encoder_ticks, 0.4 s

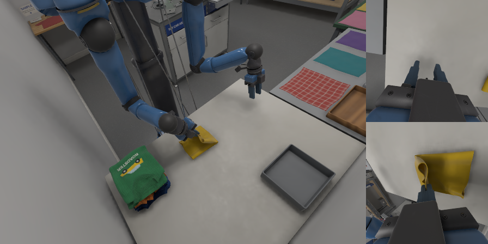R joints -7 -13 124 32 -104 17, 343 -69 80, 0 52 -86, 0 -86 -52, 3. L joints 22 -9 129 8 -108 -19, 388 309 101, 24 -4 -97, 0 -100 4, 39. Torso joints 691. Base. Camera 760 -329 796, -56 28 -78, 61 77 -16
1969,1902,3455,2411,860,2240,3,2300,1947,3515,2138,822,1837,39,691,0,0,2048

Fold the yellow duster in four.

1984,1899,3452,2418,861,2225,0,2299,1947,3516,2138,822,1837,39,691,0,0,2048
